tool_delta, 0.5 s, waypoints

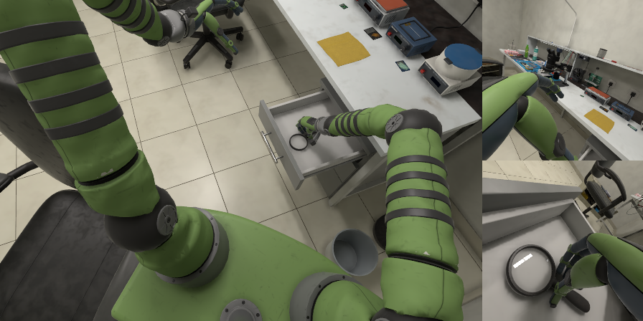R 303 1004 624, 21 97 12, -62 4 79, 35, tips 14 17 146, 23 69 143, 6 65 144. L -15 522 690, 79 60 10, -6 24 -97, 118, tips 15 27 141, 23 -110 144, 6 -110 144. Camera 1511, 0 90 44, 100 0 0

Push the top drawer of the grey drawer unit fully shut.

R489503420494515515507t501495500i500502500m500504500 L471533550500500500492t500493502i500508500m500508500
